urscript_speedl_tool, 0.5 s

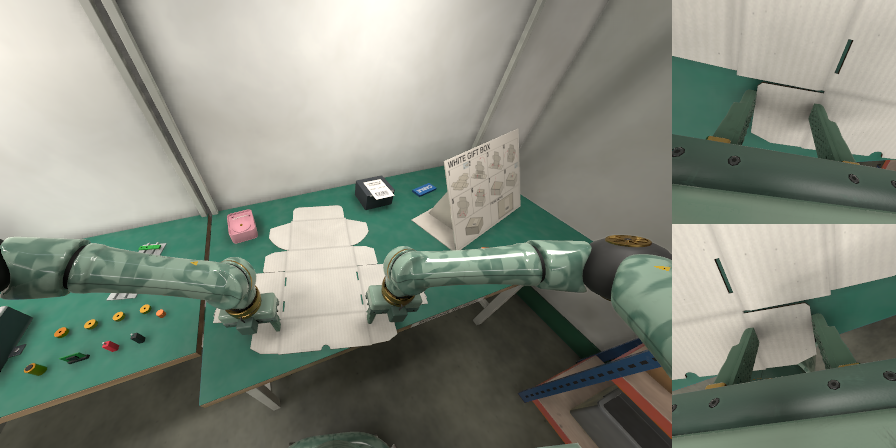R 119 566 239, -8 100 -1, 99 8 9, 57. L -178 568 215, 7 100 0, 99 -7 9, 57. Base. Camera 585, 0 70 71, 100 0 0

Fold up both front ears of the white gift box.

speedl(in_tool([0.007, -0.011, -0.049, 0.12, 0.01, -0.02]), a=5) # right
rq_move(129) # right
speedl(in_tool([0.001, 0.019, -0.049, -0.11, 0.01, -0.01]), a=5) # left
rq_move(130) # left
set_base([0.000, 0.000, 0.000])
